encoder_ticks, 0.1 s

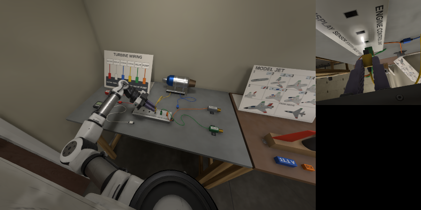R joints -85 75 80 89 -130 -92 -100, 673 186 73, 3 -82 -57, 100 4 0, 16. Torso joints 606. Camera 248 25 550, 68 21 -70, 30 -95 0
1086,2904,2956,3058,571,999,910,16,606

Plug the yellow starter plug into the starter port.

1089,2896,2962,3049,581,999,921,0,606
